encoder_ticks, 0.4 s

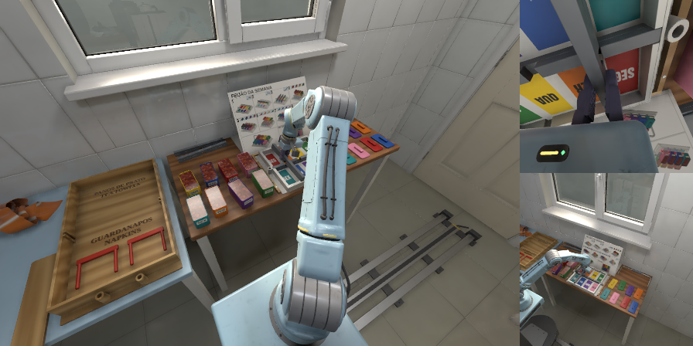R joints 39 50 15 82 -19 64 -45, 577 -265 46, 0 20 -98, 0 98 20, 13. Torso joints 472. Base. Camera 11 148 660, 62 -32 -72, -46 -89 0
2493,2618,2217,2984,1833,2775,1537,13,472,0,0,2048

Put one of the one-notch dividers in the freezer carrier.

2423,2597,2153,3037,1797,2660,1641,0,472,0,0,2048
